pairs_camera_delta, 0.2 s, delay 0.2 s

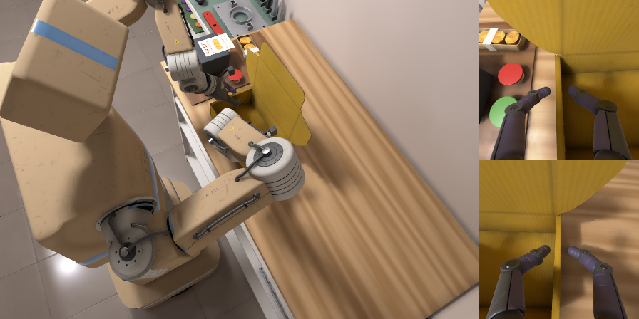R 107 -23 994, 54 5 84, 48 80 -36, 28, tips 0 -23 146, 0 22 147. L -12 -216 1081, 54 5 84, 48 80 -36, 28, tips 0 23 146, 0 -22 146. Base. Camera 936, 6 -44 -90

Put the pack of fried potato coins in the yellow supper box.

R: position x=+3 y=-21 z=-42 grip=-1 thumb thumb_x=+0 thumb_y=+0 thumb_z=+0 index index_x=+0 index_y=+0 index_z=+0 | L: position x=+3 y=-21 z=-42 grip=-1 index index_x=+0 index_y=+0 index_z=+0 | base forward=+0 left=+0 turn_left=+0.0
